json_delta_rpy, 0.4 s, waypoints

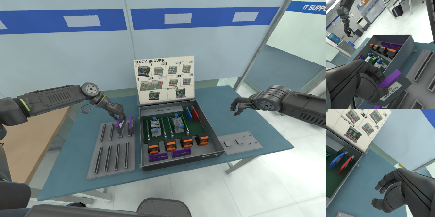R 542 -333 216, 0 0 -100, 100 0 0, 18, tips 13 24 104, 20 54 106, 5 55 105, -8 34 55, -18 33 50. L 484 275 162, 1 0 -100, 2 100 0, 8, tips 13 -28 104, 21 -49 105, 5 -49 105, -8 -28 56, -18 -34 44. Base. Camera 133 7 636, 69 6 -72, 8 -100 0

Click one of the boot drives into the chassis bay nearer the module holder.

{"right": {"position": {"x": 0.6, "y": -0.4, "z": -0.5}, "rotation": {"roll": 0.0, "pitch": 0.0, "yaw": 0.1}, "thumb": {"thumb_x": 0.0, "thumb_y": -0.7, "thumb_z": 0.1}, "index": {"index_x": 0.0, "index_y": -0.1, "index_z": 0.0}, "middle": {"middle_x": 0.0, "middle_y": 0.3, "middle_z": 0.8}, "ring": {"ring_x": -0.5, "ring_y": 0.0, "ring_z": 0.0}, "little": {"little_x": -0.4, "little_y": 0.0, "little_z": 0.0}}, "left": {"position": {"x": -64.8, "y": -107.3, "z": 15.4}, "rotation": {"roll": -0.4, "pitch": 0.5, "yaw": -36.0}, "grip": 0.00, "thumb": {"thumb_x": 6.6, "thumb_y": -41.4, "thumb_z": -28.7}, "index": {"index_x": -4.9, "index_y": 21.8, "index_z": -11.8}, "middle": {"middle_x": -1.8, "middle_y": 22.9, "middle_z": -14.9}, "ring": {"ring_x": -0.1, "ring_y": -0.2, "ring_z": 0.6}, "little": {"little_x": 0.1, "little_y": 0.2, "little_z": 0.5}}, "base": {"forward": 0.0, "left": 0.1, "turn_left": 0.0}}
